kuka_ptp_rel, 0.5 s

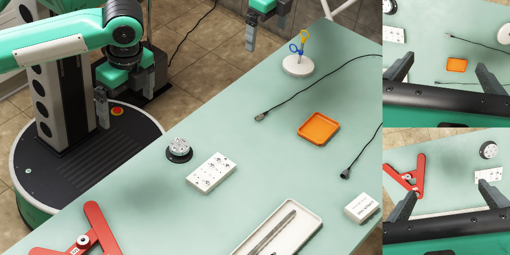R joints 98 57 -80 104 -82 105 -132, 559 -324 272, 0 0 -100, 0 100 0, 110. L joints 85 20 -63 88 84 -115 66, 611 70 270, 0 0 -100, 0 100 0, 110. Torso joints 589. Camera 1256 -955 1150, -45 54 -71, 74 67 4

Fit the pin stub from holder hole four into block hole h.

R: PTP_REL {A1 -5.86, A2 -9.68, A3 -2.22, A4 2.92, A5 -4.97, A6 -6.33, A7 10.97}
L: PTP_REL {A1 0.02, A2 0.03, A3 0.03, A4 0.06, A5 0.03, A6 -0.04, A7 0.06}
